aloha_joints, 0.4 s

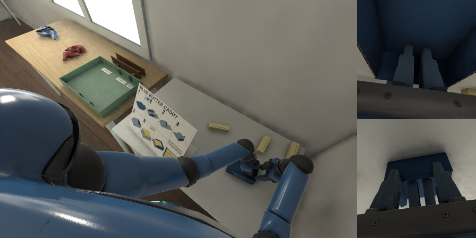R joints 12 7 92 16 -101 -95, 477 -238 58, 2 27 -96, -100 8 0, 50. L joints -38 31 47 25 -65 -65, 479 -207 19, -4 -46 -89, 100 -8 0, 14. Torso joints 726. Base. Camera 91 33 861, 52 24 -82, 43 -90 0
[-0.665, 0.540, 0.822, 0.442, -1.129, -1.127, 0.15, 0.210, 0.130, 1.609, 0.278, -1.768, -1.653, 0.54, 0.726, 0.000, 0.000, 0.000]

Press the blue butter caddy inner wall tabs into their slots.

[-0.584, 0.495, 0.797, 0.763, -1.034, -1.383, 0.15, 0.054, 0.123, 1.592, 0.007, -1.719, -1.545, 0.54, 0.725, 0.000, 0.000, 0.000]
